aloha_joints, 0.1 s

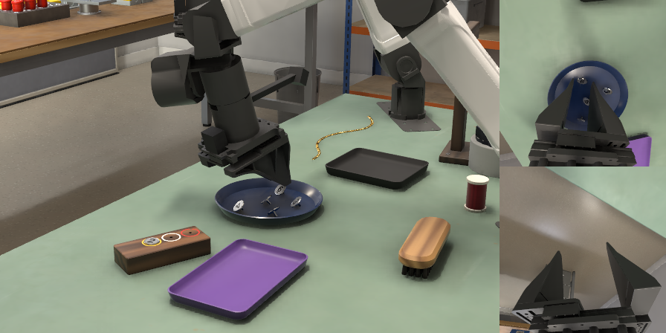R joints 0 26 74 81 89 3, 398 -294 119, -1 2 -100, 5 100 2, 75. L joints 26 41 74 76 78 55, 363 73 34, -25 -11 -96, -49 87 3, 29. Camera 535 1170 448, -11 -93 -34, -99 12 -1
[0.455, 0.708, 1.291, 1.325, 1.364, 0.957, 0.39, -0.001, 0.445, 1.291, 1.420, 1.546, 0.048, 1.00]

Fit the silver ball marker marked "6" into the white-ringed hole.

[0.443, 0.713, 1.299, 1.314, 1.353, 0.946, 0.39, -0.001, 0.445, 1.291, 1.420, 1.546, 0.048, 1.00]
